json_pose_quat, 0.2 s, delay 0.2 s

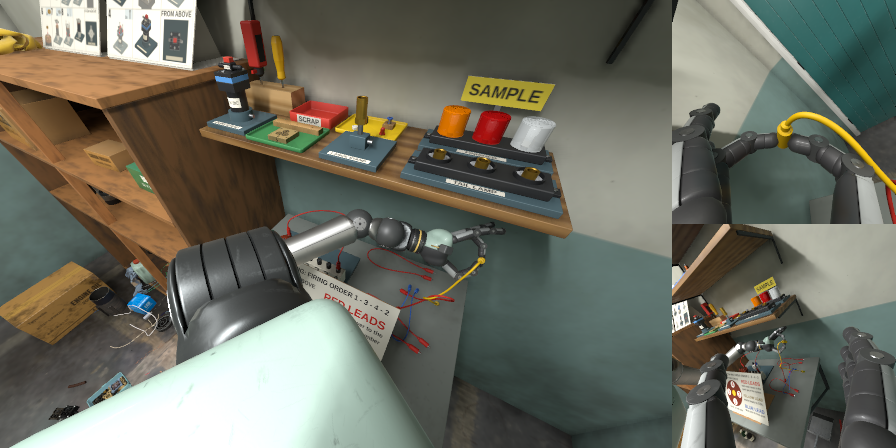R 408 -222 576, 51 86 -7, 80 -50 -34, 126, tips 0 -75 145, 23 74 147, 0 74 147, -23 74 147. L 577 220 348, 69 -71 -12, -52 -38 -77, 8, tips 0 13 129, 23 -78 145, 0 -13 131, -23 -89 140. Base. Head 61 43. Camera 93 73 810, 35 64 -68, 88 -48 0
{"right": {"position": [0.408, -0.222, 0.576], "rotation": [0.436, -0.689, -0.247, -0.524], "gripper": 0.126, "thumb": [0.000, -0.075, 0.145], "index": [0.023, 0.074, 0.147], "middle": [0.000, 0.074, 0.147], "ring": [-0.023, 0.074, 0.147]}, "left": {"position": [0.577, 0.220, 0.348], "rotation": [0.029, -0.500, 0.558, -0.661], "gripper": 0.008, "thumb": [0.000, 0.013, 0.129], "index": [0.023, -0.078, 0.145], "middle": [0.000, -0.013, 0.131], "ring": [-0.023, -0.089, 0.140]}, "base": [0.000, 0.000, 0.000], "head": [1.067, 0.752]}

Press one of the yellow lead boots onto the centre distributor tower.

{"right": {"rotation": [0.436, -0.688, -0.247, -0.525]}, "left": {"position": [0.532, 0.236, 0.404], "rotation": [-0.071, -0.531, 0.380, -0.754], "gripper": 0.000, "thumb": [0.000, -0.004, 0.118], "index": [0.023, -0.078, 0.144], "middle": [0.000, 0.014, 0.111], "ring": [-0.023, -0.089, 0.139]}, "head": [1.065, 0.751]}
